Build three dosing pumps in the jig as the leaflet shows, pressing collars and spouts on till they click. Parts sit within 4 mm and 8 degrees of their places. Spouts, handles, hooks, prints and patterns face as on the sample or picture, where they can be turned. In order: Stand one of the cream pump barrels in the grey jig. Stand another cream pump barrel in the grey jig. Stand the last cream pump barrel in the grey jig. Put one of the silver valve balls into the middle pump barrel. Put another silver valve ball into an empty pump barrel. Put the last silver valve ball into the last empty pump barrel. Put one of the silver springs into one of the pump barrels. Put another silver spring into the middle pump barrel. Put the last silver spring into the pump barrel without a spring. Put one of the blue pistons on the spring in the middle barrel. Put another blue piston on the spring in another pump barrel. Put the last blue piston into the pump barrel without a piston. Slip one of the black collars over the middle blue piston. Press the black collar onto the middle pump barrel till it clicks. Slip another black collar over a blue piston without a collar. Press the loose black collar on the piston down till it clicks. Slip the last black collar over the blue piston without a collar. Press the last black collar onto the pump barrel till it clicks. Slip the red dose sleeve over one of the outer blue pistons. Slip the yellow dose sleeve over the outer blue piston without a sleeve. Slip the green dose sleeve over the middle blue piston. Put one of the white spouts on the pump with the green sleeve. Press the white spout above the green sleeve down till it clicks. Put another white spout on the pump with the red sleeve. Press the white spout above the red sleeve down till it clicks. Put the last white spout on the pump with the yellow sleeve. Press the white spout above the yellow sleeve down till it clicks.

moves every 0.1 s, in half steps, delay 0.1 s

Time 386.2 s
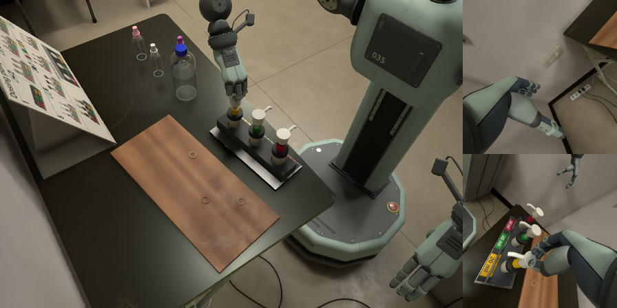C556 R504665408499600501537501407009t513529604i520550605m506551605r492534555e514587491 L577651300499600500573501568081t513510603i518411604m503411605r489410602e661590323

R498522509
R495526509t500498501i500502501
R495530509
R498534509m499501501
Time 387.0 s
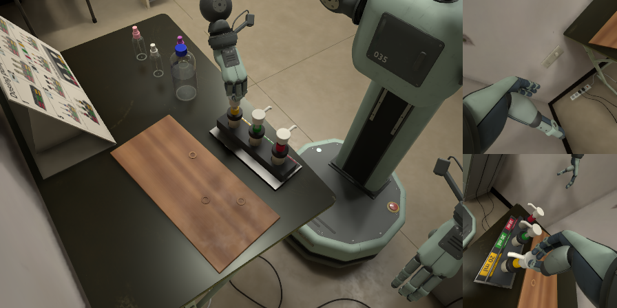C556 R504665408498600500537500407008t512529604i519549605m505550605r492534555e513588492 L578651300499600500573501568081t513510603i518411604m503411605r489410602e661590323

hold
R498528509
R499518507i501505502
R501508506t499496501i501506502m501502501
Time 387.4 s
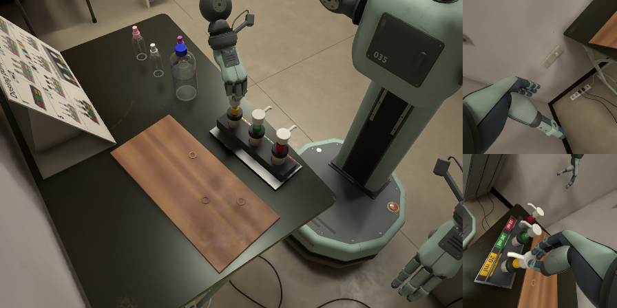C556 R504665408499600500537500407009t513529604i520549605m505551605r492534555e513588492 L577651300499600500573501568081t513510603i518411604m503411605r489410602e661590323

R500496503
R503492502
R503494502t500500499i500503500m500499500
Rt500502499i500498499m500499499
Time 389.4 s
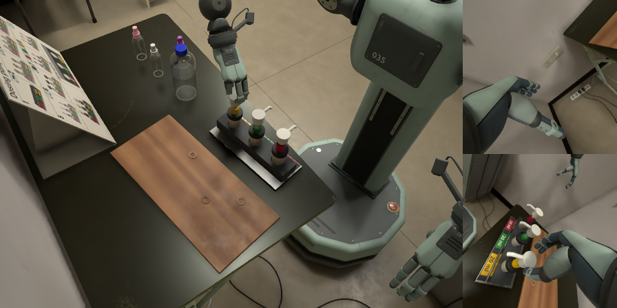C556 R504664409499600500537500407040t513513604i520566605m506566605r492534555e514588493 L577651300499600500573501568081t513510603i518411604m503411605r489410602e661590323

R500524503
R502518501
hold
hold
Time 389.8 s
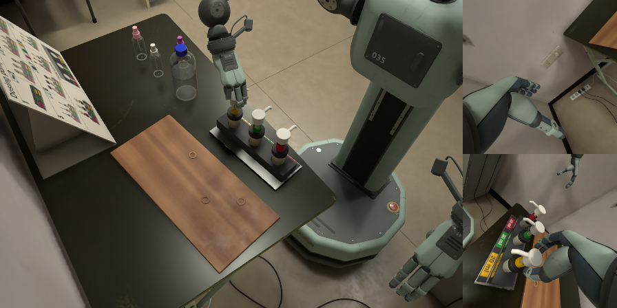C556 R504669408500600498537498407040t513513604i520566605m506566605r492534555e512591493 L577651300499600500573501568081t513510603i518411604m503411605r489410602e661590323

hold
hold
Rt500504500i500496500m500497500
Rt500507500i500493500m500493500
Rt500510500i500490500m500490500
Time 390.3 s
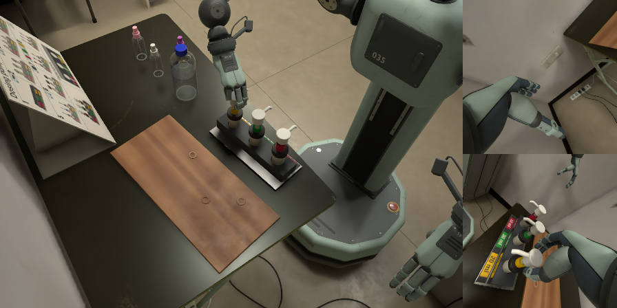C556 R504669408500600498537498407037t513514604i520564605m506564605r492534555e512591493 L577651300499600500573501568081t513510603i518411604m503411605r489410602e661590323

Rt500507500i500495500m500495500
Ri500494500m500495500
Rt500501499i499498499m499499499
Rt500506499i499496499m499497499r500500498
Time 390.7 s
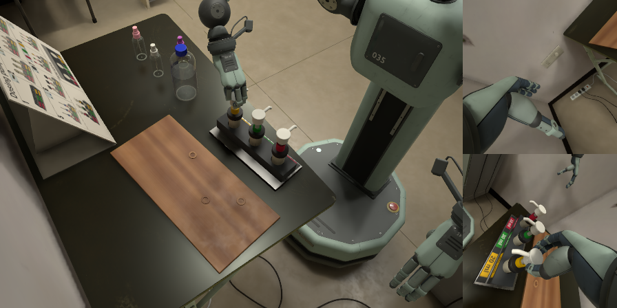C556 R504669408500600498537498407024t513520605i521557606m506557605r492534555e512591493 L577651300499600500573501568081t513510603i518411604m503411605r489410602e661590323

Rt501509498
R502494501i500496499m500497499r500500497
R502486501i499495499
R502480501i499494499m500496499r500500498
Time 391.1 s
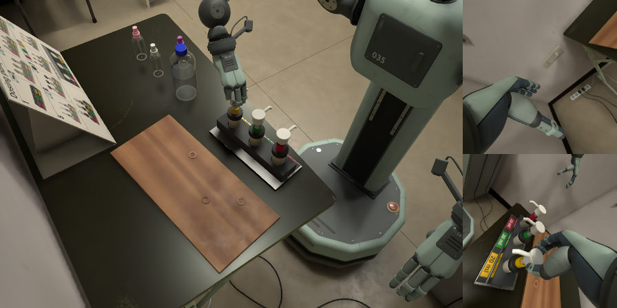C556 R504669408500600498537498407023t513521604i520557605m505556605r492534553e513590493 L577651300499600500573501568081t513510603i518411604m503411605r489410602e661590323

R502478504r500500498
R502478504r500500498
R502480501
R502484501t500508498m500497499r500500498
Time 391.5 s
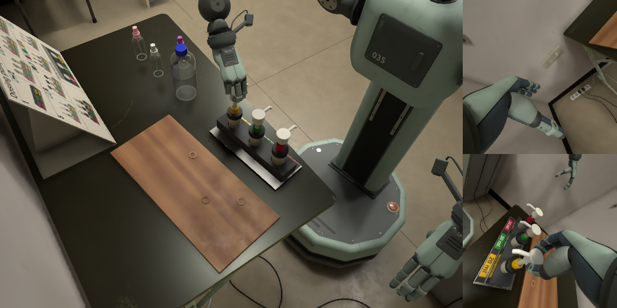C556 R504664409500600498537498407023t513521604i520557605m505556605r492534550e514589494 L577651300499600500573501568081t513510603i518411604m503411605r489410602e661590323

R502492501
hold
Rr500501499
hold
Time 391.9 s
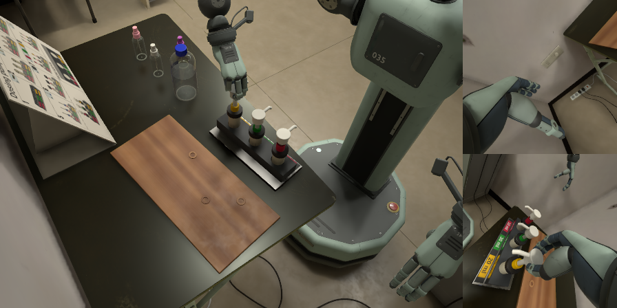C556 R504663409500600498537498407022t512521604i520556605m505556605r492534549e514589494 L577651300499600500573501568081t513510603i518411604m503411605r489410602e661590323

R502498501
Rr500501499
hold
hold
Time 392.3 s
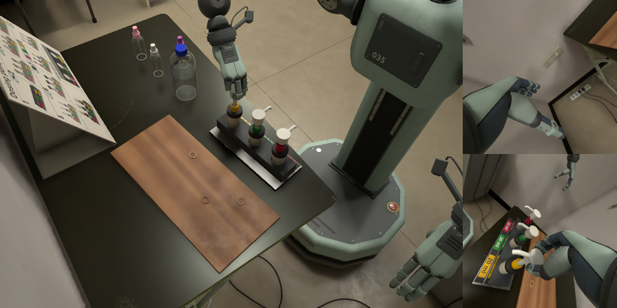C556 R504663408500600498537498407022t512521604i520556605m505556605r492535548e514589494 L577651300499600500573501568081t513510603i518411604m503411605r489410602e661590323

R502506501500504500500
R502516501500508500500
R502522501500512500500
R502522501500512500500
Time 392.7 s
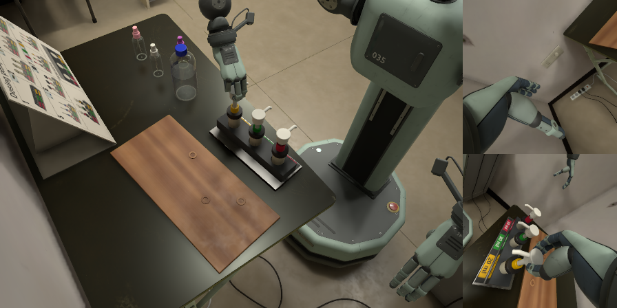C556 R504665408500600498533498406022t512521604i520556605m505556605r492536547e514590494 L577651300499600500573501568081t513510603i518411604m503411605r489410602e661590323

R502520501500508500500
R502516501
hold
hold
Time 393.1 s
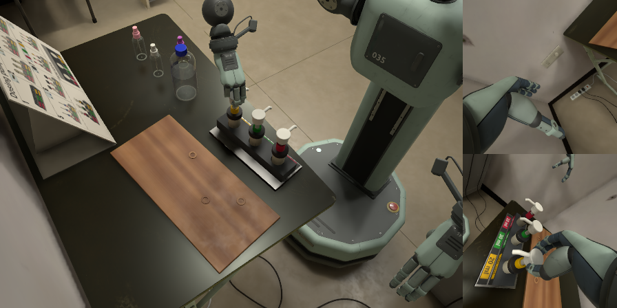C556 R504669408500600498529498404022t512521604i520556605m505556605r492536547e513591494 L577651300499600500573501568081t513510603i518411604m503411605r489410602e661590323

hold
Rt501504499i500497499m500499499
R502500501t500501500i500499500m500499500
Rt500499500i500501500m500501500
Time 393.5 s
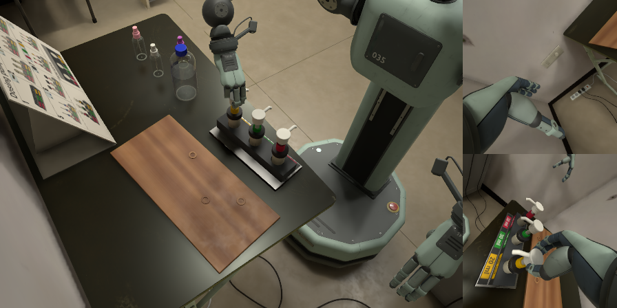C556 R504669408500600498529498404023t512520604i520557605m505556605r492536547e513591494 L577651300499600500573501568081t513510603i518411604m503411605r489410602e661590323

hold
Rt500499500i500501500m500502500
Rt500499500i500502500
Rt500495500i500505500m500505500
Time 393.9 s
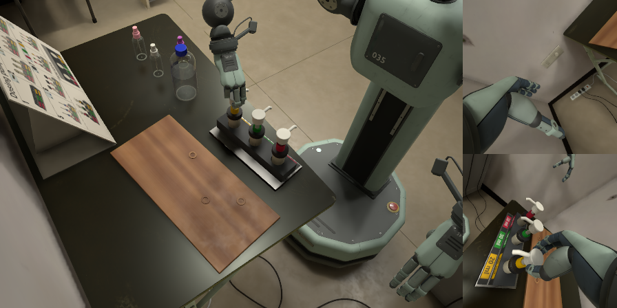C556 R504669408500600498529498404027t512519604i520558606m505558605r492536547e513591494 L577651300499600500573501568081t513510603i518411604m503411605r489410602e661590323

Rt500492500i500509500m500509500r500499504
Rt501489500i500511500m500511500
Rt501493500m500509500r500499505
Rr500499505
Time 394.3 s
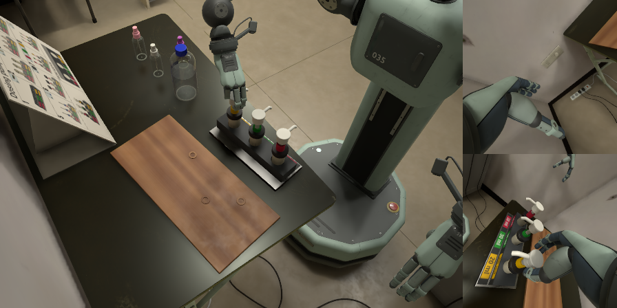C556 R504670408500600498529498404047t512509604i520569606m505569605r492534551e513591494 L577651300499600500573501568081t513510603i518411604m503411605r489410602e661590323

hold
hold
hold
R502490501
R502474501e505498507
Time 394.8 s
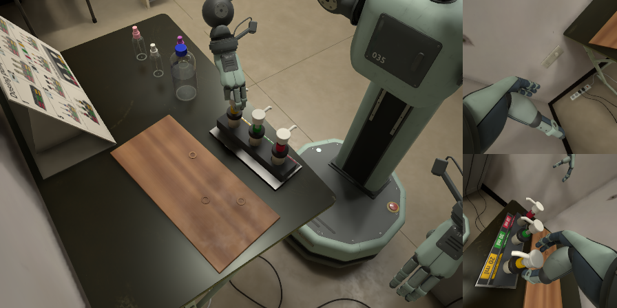C556 R504669408500600498529498404050t513508604i520570606m505571605r492534555e513591494 L577651300499600500573501568081t513510603i518411604m503411605r489410602e661590323

R499466504500504500500
R495466506500512500500
R487470510502522501500e503520525
R475470519502528501500e490558538
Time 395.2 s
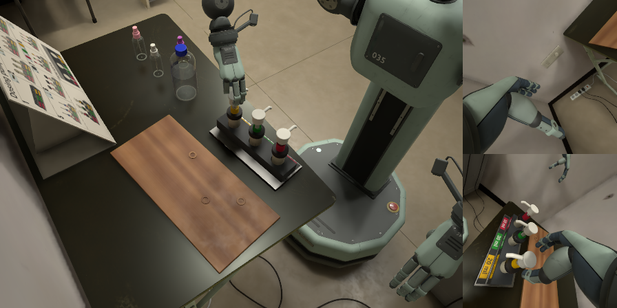C556 R503663409500600498523498403050t513508604i520570606m505571605r492534555e515592498 L577651300499600500573501568081t513510603i518411604m503411605r489410602e661590323

R466468524503532500500e485570539
R461466528503534500500e489556527
R463466527502536501500e495540519
R465466526502536501500e499524512
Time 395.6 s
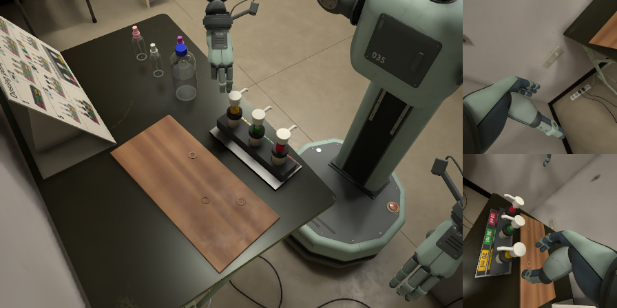C556 R496656414500600499499499400050t513508604i520570606m505571605r492534555e513605505 L577651300499600500573501568081t513510603i518411604m503411605r489410602e661590323

R466466527502534501500e501514508
R466468527502534501500e500508503
R466470524502532501500
R472474519503528500500
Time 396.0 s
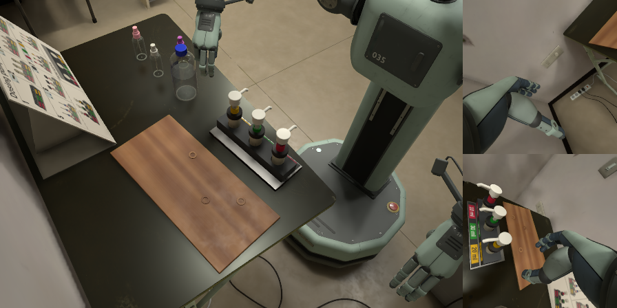C556 R488649420499600500474500404050t513508604i520570606m505571605r492534555e513608507 L577651300499600500573501568081t513510603i518411604m503411605r489410602e661590323

R482480514502518501500e497498495
R495492506502508501500
hold
hold
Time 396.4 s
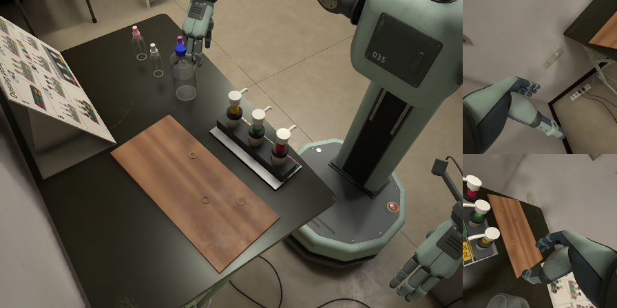C556 R485646422499600502463501407050t513508604i520570606m505571605r492534555e513607506 L577651300499600500573501568081t513510603i518411604m503411605r489410602e661590323

hold
R502498501
hold
hold
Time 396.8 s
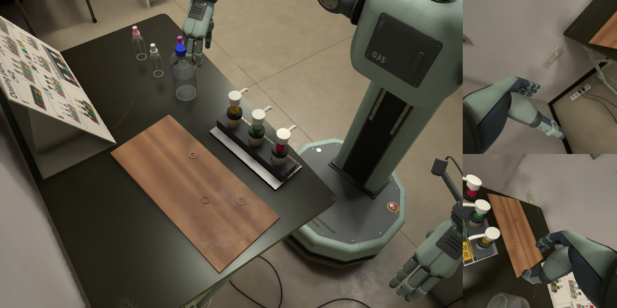C556 R485646422499600502463501407050t513508604i520570606m505571605r492534555e513607506 L577651300499600500573501568081t513510603i518411604m503411605r489410602e661590323

hold
hold
hold
hold
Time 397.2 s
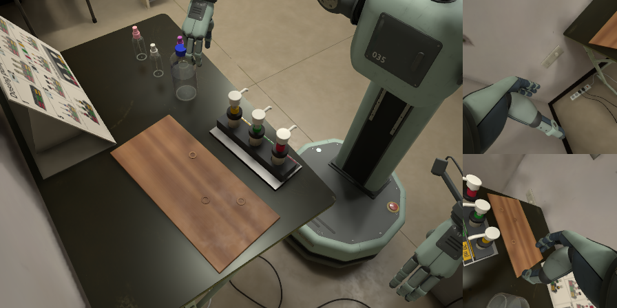C556 R485646422499600502463501407050t513508604i520570606m505571605r492534555e513607506 L577651300499600500573501568081t513510603i518411604m503411605r489410602e661590323

done
